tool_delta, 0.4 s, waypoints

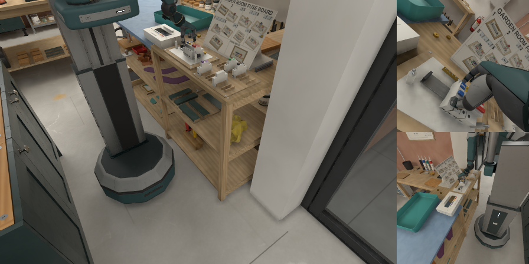R -68 548 1336, 0 100 0, 84 0 54, 29, tips 15 16 124, 14 76 125, 7 45 63. Base. Camera 1486, -2 68 73, 100 3 0

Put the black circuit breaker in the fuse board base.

R508533468500500498509t500494500i501507500m500499509 B500500500
